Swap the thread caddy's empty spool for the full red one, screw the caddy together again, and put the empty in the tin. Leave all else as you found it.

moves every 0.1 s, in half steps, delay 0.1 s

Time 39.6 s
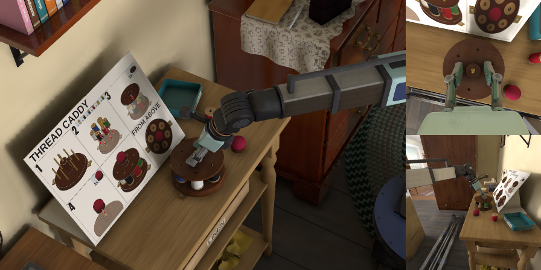C548 R474832534451586515530500595045e526785532

R500500500500500500460
R500500500500500500471
hold
R500494500
R500484500
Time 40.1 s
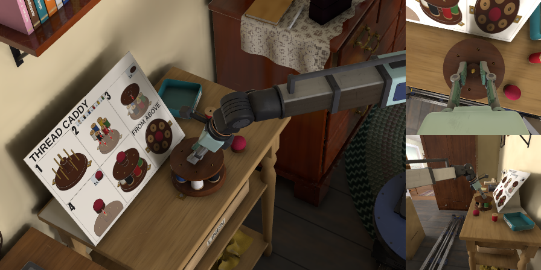C548 R474832534451586516530500595028e526784532

R500466500
R500452500
R500448500
R500454500
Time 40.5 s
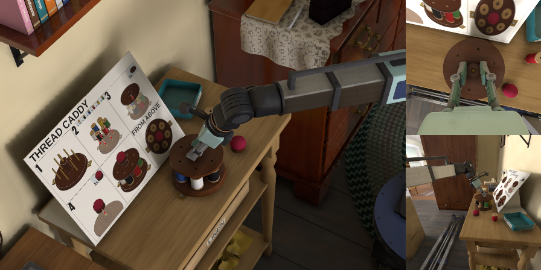C548 R474826534451586515530500595028e526778532

R500470500
hold
hold
hold
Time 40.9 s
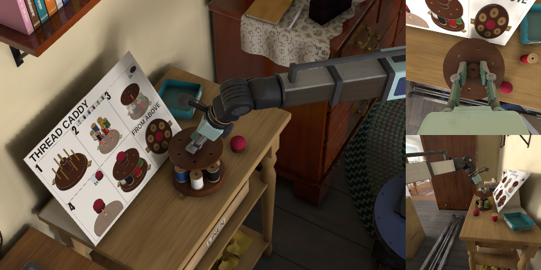C548 R474821534451586515530500595028e526775532

R500480500
R498460496
R490438481
R477438462
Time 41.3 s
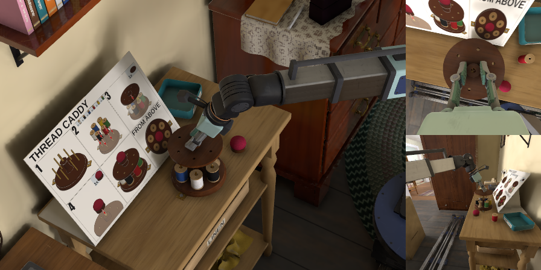C548 R474815533450586515530500595028e526770531

R459474436
R449524419
R444564411
R444578409
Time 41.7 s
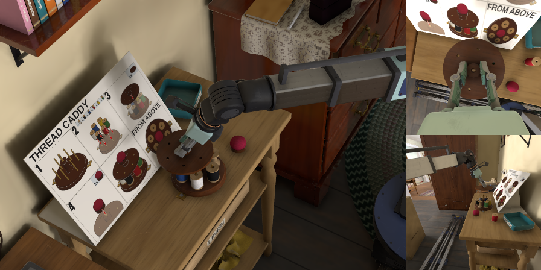C548 R467814523451586516530500595028e520768523

R446580411
R446582411
R447584413
R451584419
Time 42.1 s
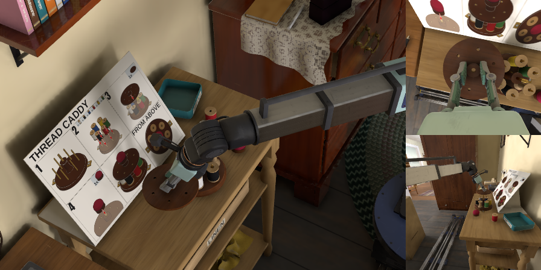C548 R457829506451585516530500595028e509780509

R463584441
R477580462
R489562483
R497542494
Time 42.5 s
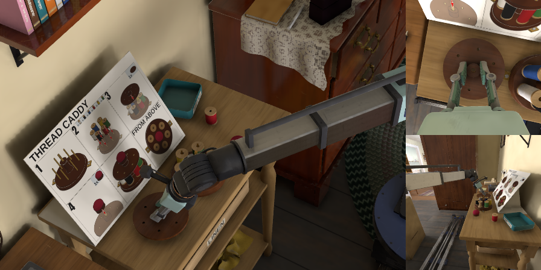C548 R450844496451585516530500595028e502793498

R500522498
R502512500500500500516
hold
R500502500
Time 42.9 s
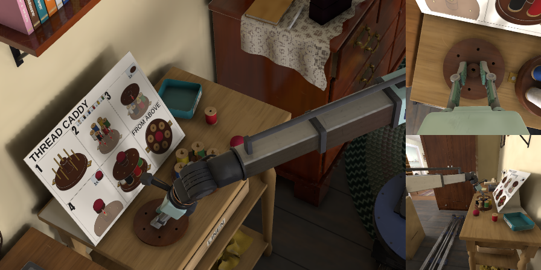C548 R450848496450585516530500595038e502799497

hold
hold
hold
R500486500
R502470500500500500493
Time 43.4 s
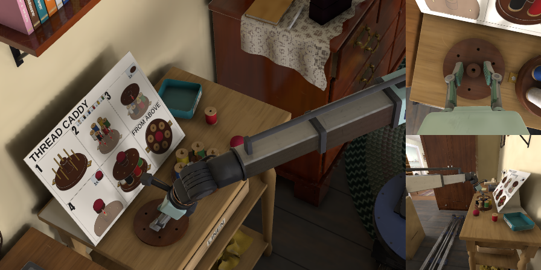C548 R450848496450585516530500595044e501799497

R505450506
R515440515
R533436537500504500500
R553436557500506498500
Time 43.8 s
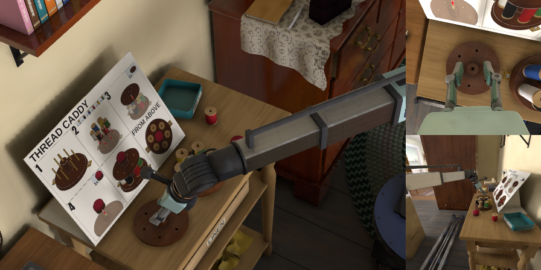C548 R452840498451585516530500595044e504790499

R568444574500508498500
R573448581500508498500
R577452583500508498500
R577450583500508498500
